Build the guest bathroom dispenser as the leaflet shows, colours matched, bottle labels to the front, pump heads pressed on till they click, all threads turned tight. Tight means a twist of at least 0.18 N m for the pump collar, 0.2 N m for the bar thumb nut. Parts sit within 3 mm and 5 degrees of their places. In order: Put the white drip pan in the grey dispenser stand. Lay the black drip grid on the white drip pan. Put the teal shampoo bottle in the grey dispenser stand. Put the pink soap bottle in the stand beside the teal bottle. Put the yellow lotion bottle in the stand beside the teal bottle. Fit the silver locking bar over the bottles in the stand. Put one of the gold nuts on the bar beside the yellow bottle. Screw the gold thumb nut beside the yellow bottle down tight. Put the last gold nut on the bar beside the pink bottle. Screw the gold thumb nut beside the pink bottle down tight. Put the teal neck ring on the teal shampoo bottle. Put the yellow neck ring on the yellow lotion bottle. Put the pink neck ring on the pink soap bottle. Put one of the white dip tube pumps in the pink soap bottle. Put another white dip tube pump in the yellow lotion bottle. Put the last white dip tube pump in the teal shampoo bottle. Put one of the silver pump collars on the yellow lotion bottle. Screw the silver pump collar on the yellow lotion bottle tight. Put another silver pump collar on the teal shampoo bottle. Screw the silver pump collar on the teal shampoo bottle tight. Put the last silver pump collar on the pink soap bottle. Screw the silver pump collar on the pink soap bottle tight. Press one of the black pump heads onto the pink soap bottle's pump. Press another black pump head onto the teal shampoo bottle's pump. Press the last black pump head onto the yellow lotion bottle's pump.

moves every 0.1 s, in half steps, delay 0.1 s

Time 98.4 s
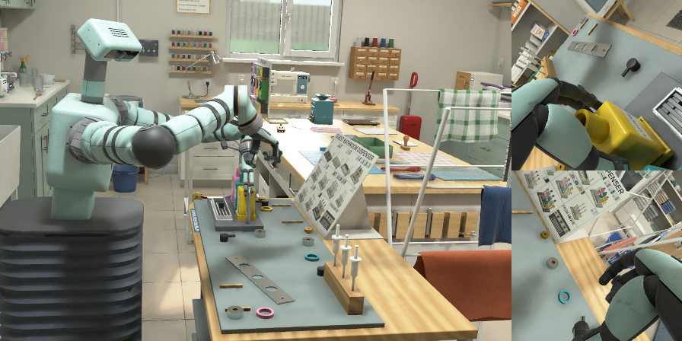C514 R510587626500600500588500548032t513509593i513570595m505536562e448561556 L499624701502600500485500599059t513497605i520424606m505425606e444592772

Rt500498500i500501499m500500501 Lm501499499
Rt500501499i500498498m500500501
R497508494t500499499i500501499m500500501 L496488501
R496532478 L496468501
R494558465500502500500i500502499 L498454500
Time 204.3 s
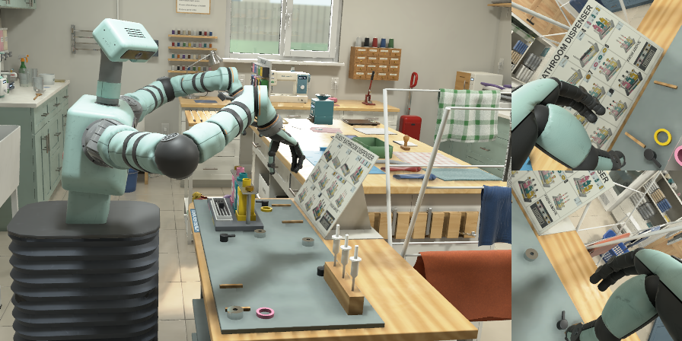C514 R522586616501600500588499548052t513507604i520571605m505572605e463565546 L503586745501600499402501519044t512489604i520433605m506432605e423557792

hold
hold
hold
hold
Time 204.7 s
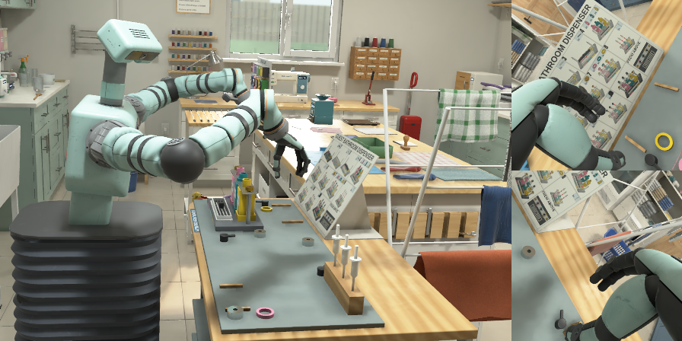C514 R525587615500600500588500548052t513507604i520571605m505572605e463565546 L506587743500600500402500520044t512489604i520433605m506432605e424558792

L498508500500510500500t500501500i500499500m500499500
L506520497500520500500t500504500i500496500m500496500
L510528496500528500500
L508532497500532500500
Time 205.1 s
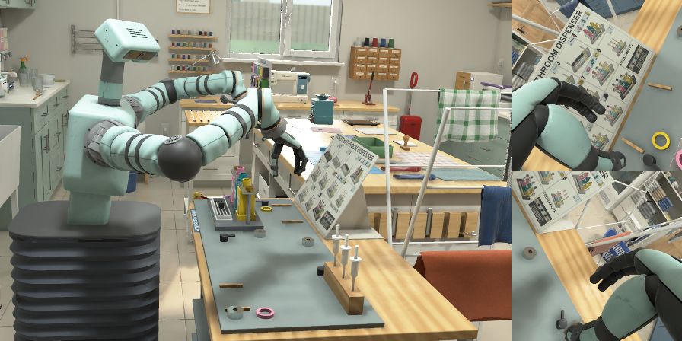C514 R524587615500600500588500548052t513507604i520571605m505572605e463565546 L505590744500600500404500530048t512491604i520431605m506430605e424559792

L504534497500534498500
L504534497500536498500
L506536497500536500500
L508536497500536500500
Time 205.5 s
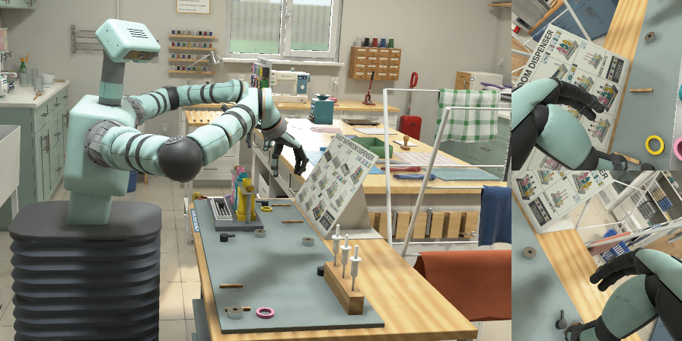C514 R524587615500600500588500548052t513507604i520571605m505572605e463565546 L507598743500600499416500554052t512493604i520429605m506428605e425565793

L508536497500536500500
L508536497502536500500
L506536497502536500500
L506534497500536500500
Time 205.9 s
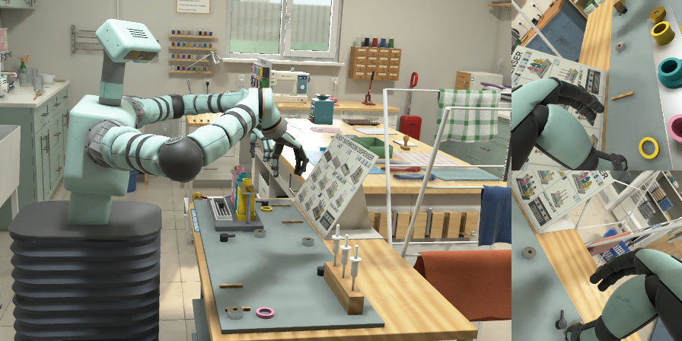C514 R524587615500600500588500548052t513507604i520571605m505572605e463565546 L509607742500600500434500575052t512493604i520429605m506428605e429573791

L505534495500536498500
L505536495500536498500
L506536497500536500500
L508536497502536500500
